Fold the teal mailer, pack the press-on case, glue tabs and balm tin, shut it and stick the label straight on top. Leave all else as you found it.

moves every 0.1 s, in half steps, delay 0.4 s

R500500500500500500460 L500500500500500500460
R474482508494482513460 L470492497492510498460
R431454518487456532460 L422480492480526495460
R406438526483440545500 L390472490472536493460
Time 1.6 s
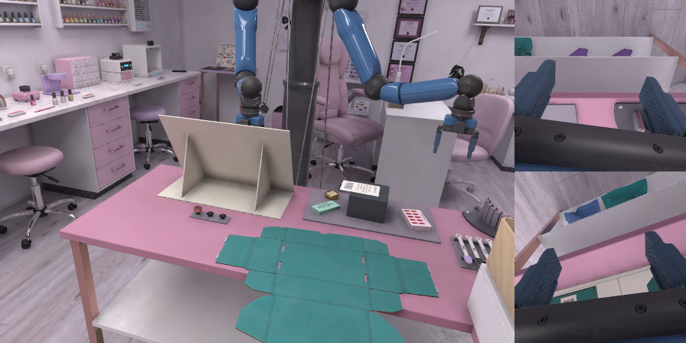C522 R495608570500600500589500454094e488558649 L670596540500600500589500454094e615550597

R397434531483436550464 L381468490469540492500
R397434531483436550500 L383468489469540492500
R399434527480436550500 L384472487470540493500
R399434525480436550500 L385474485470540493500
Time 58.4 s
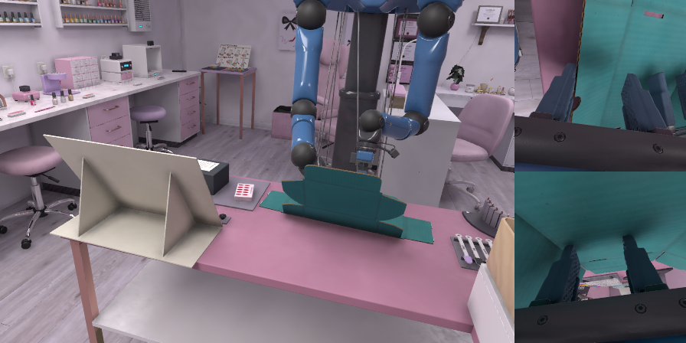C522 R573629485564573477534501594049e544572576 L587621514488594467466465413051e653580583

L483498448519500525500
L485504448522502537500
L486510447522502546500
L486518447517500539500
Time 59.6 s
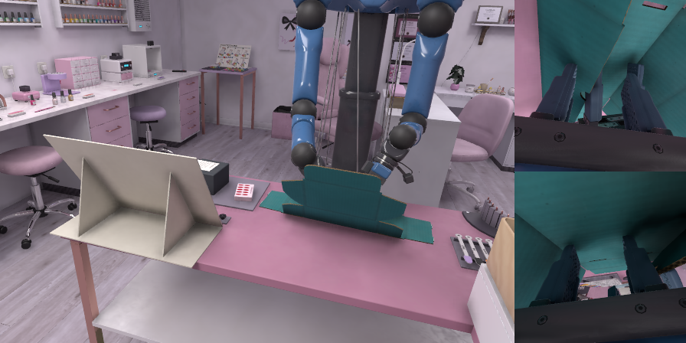C522 R573629485564573477534501594049e544572576 L579620492451586484479471407051e645579570

hold
L506486512499500497500
L520466536503502495500
L536464550505504489500
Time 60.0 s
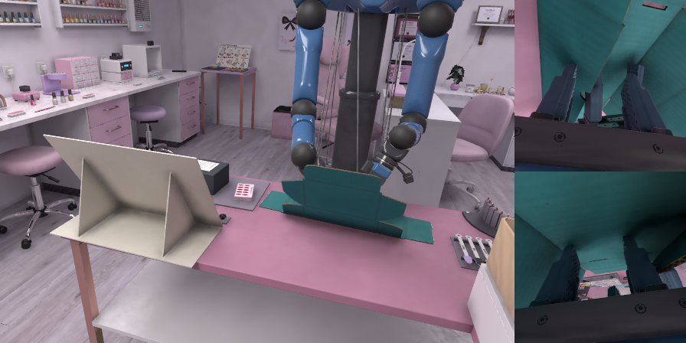C522 R573629485564573477534501594049e544572576 L579620492451586484479471407051e645579570

L549466546503504484540
L565470531500504480540
L583472513499502479540
L592478493496502480540
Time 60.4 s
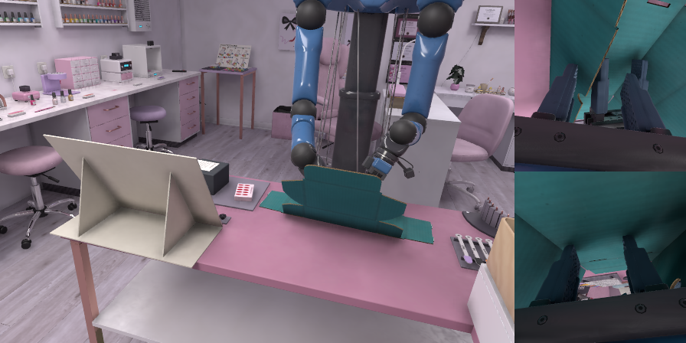C522 R573629485564573477534500594049e544573576 L581617496453587486478473406050e646579573

L596486475496500480540
L594500456500500482531
L586512439501502483500
L581522428504502482500
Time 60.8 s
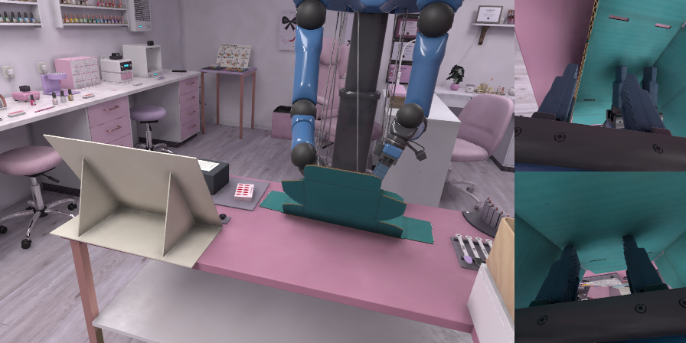C522 R573629485564573477534500594049e544572576 L595609503465593486472476407050e649580578

L575524427504502482500
L546516453503500488500
L516508481
hold
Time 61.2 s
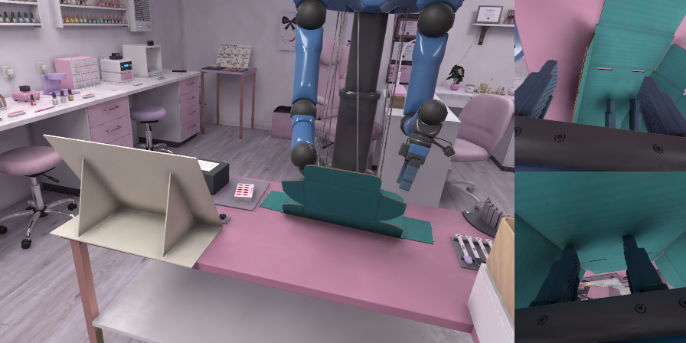C522 R573629485564573477534500594049e544572576 L615608495476596485469478408093e649580575

hold
hold
hold
L499518502511500528500
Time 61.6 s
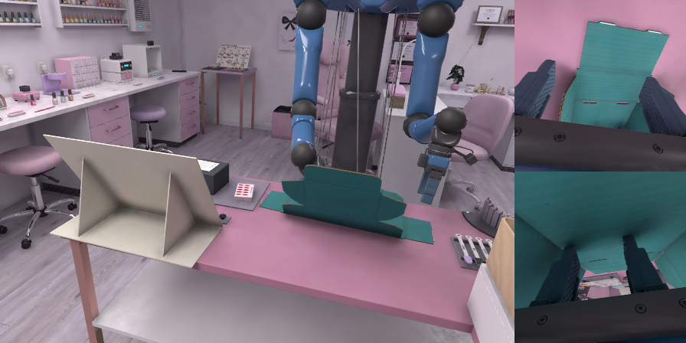C522 R573629485564573477534500594049e544572576 L626612485484598488467483407094e648579567

L497532507520500556500
L497536507523500568500
L492536507522498566500
L481532511517498552500
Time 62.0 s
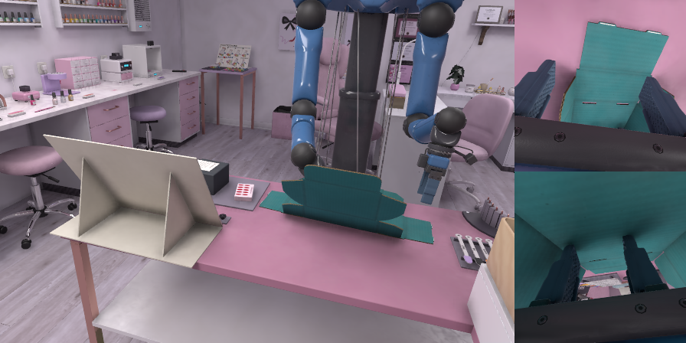C522 R573629485564573477534500594049e544572576 L625612485482598488467483407094e648579567

L466530515511498536500
L449530518506500520500
L439528516
L451516488
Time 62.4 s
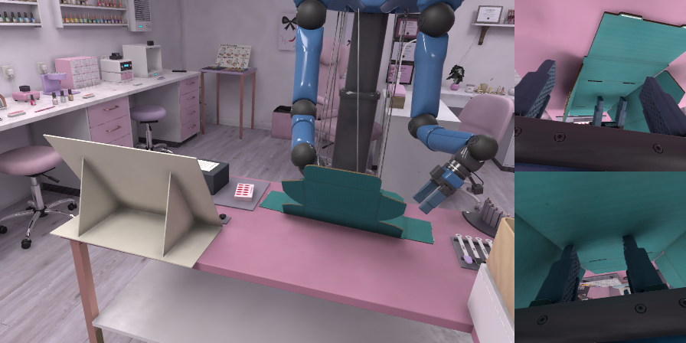C522 R573629485564573477534500594049e544572576 L624620488438579503476485404094e652578565

L468506456
L471502444503500499500
L468504451505504498500
L460506468509510495500
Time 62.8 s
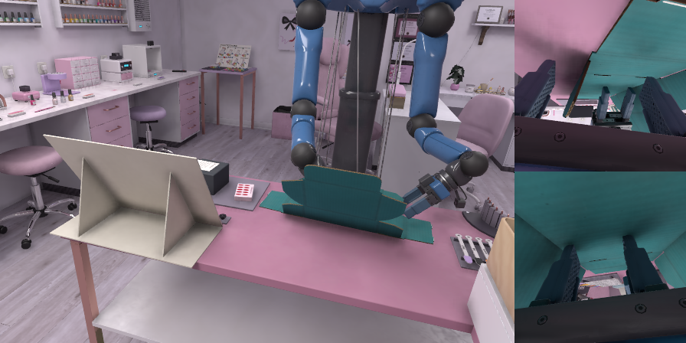C522 R573629485564573477534500594049e544572576 L613625491428569506477485404094e652579567

L453506482512512494500
L450508498513512495500
L451508510513512495500
L451506519509510495500
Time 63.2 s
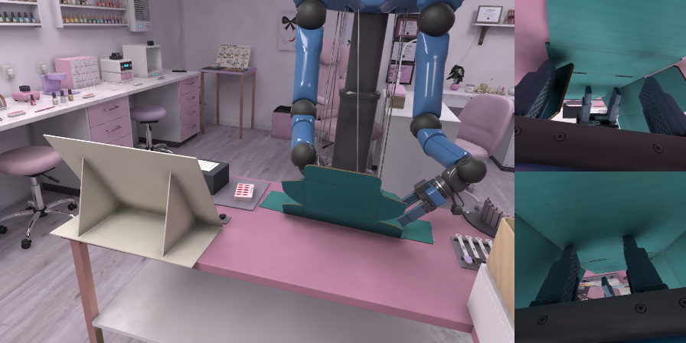C522 R573629485564573477534500594049e544572576 L606626481429570510475488404094e651576556

L453504524505506498500
L457504526
L468502520502500501500
L509496495
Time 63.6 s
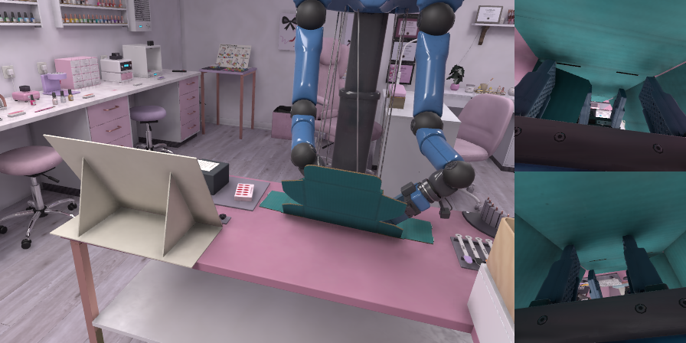C522 R573629485564573477534500594049e544572576 L596627482434571523465498406094e647573547

L549488466
L573490453499500497500
L582496453499500493500
L584500454497500488500
